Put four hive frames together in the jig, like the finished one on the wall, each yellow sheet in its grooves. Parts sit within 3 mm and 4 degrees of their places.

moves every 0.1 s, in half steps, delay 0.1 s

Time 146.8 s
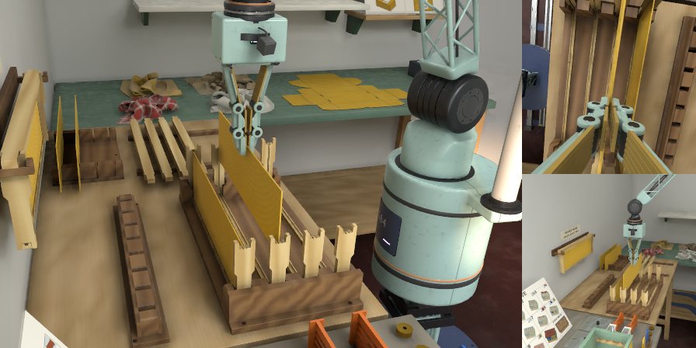C525 R496594485500600500405499470001e574433530

R498512499
R498528499
R500546500
R502556501
R501560498
R500562500
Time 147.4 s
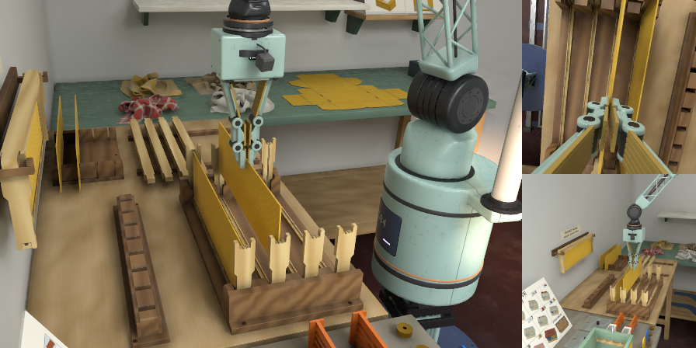C525 R496603485500600500405500470001e569435527

R500554500
R500546500
R500532500
R500522500
R500512500
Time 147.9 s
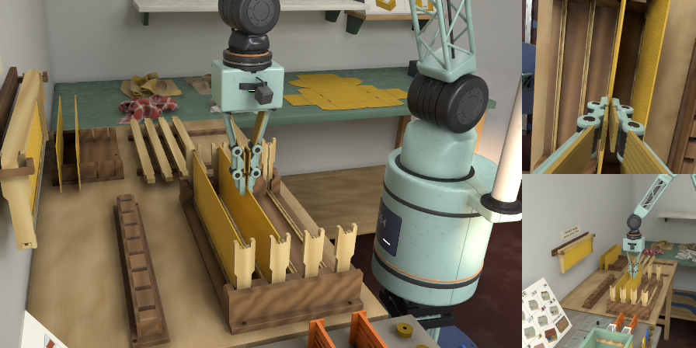C525 R495617485500600500405500470001e560440521

R500508500
R500506500
hold
R500504500
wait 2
R500502500500500500512
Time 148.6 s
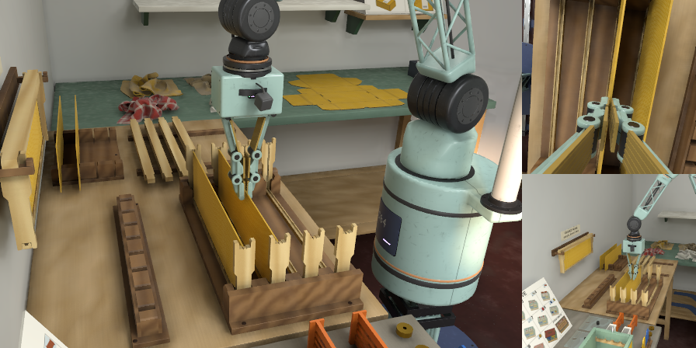C525 R495619485500600500405500470001e558440521

hold
R500500500
R500498500
R500486500
R500470500
R499452502
